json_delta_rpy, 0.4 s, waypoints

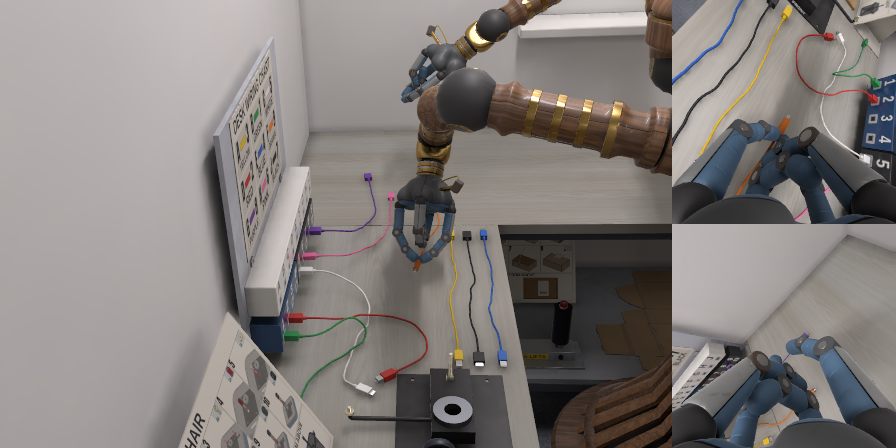R 690 -519 244, 77 6 -63, -63 -4 -78, 0, tips 0 26 137, 17 0 178, 0 -25 96, -17 0 179. L 622 8 68, 9 66 -74, 11 73 67, 0, tips 0 -26 138, 9 -12 174, 0 25 96, -10 -12 174. Base. Camera 508 1443 962, 17 -85 -49, -98 -17 -6

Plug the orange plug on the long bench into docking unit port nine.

{"right": {"position": {"x": -0.6, "y": 0.0, "z": -0.5}, "rotation": {"roll": -0.1, "pitch": 0.1, "yaw": -0.4}, "thumb": {"thumb_x": 0.0, "thumb_y": 8.7, "thumb_z": -16.6}, "index": {"index_x": 0.3, "index_y": 0.1, "index_z": -0.2}, "middle": {"middle_x": 0.0, "middle_y": 0.4, "middle_z": 14.5}, "ring": {"ring_x": -0.3, "ring_y": 0.0, "ring_z": -0.1}}, "left": {"position": {"x": 36.3, "y": -34.4, "z": 0.0}, "rotation": {"roll": -0.6, "pitch": -0.1, "yaw": -15.7}, "thumb": {"thumb_x": 0.0, "thumb_y": -8.3, "thumb_z": -15.9}, "index": {"index_x": -20.0, "index_y": 0.5, "index_z": -14.8}, "middle": {"middle_x": 0.0, "middle_y": -0.6, "middle_z": 13.9}, "ring": {"ring_x": 18.0, "ring_y": 2.4, "ring_z": -12.9}}, "base": {"forward": 0.2, "left": 0.0, "turn_left": 0.0}}
